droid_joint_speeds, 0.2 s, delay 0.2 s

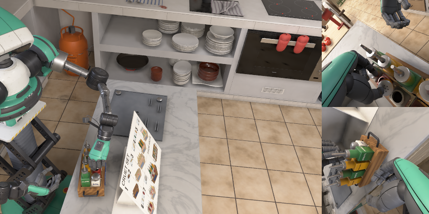R joints -51 67 23 126 121 -37 52, 323 -195 139, -2 100 -7, 68 -4 -74, 30, tips 15 24 125, 21 70 125, 4 69 125, -12 70 122, -28 72 109. L joints 67 19 -71 83 86 -66 -35, 463 -80 129, 0 1 -100, 1 100 1, 14, tips 14 -26 124, 15 -67 126, 6 -44 75, -10 -40 66, -21 -39 60. Torso joints 349. Base. Camera 917 -818 1232, -19 73 -66, 94 32 9

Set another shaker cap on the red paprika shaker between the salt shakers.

[0.04, 0.02, -0.04, -0.03, 0.03, -0.01, -0.02, 0.68, 0.000, 0.000, 0.000, 0.000, 0.000, 0.000, 0.000, 0.000, 0.000, 0.000, 0.000, 0.000, 0.000, 0.000, 0.000, -0.30, -0.16, 0.08, 0.50, -1.80, -0.63, 2.61, 0.87, 0.000, -0.006, 0.000, 0.001, 0.012, 0.000, 0.000, 0.000, 0.000, 0.000, 0.000, 0.000, 0.000, 0.000, 0.000, 0.001, 0.000, 0.000, 0.00]
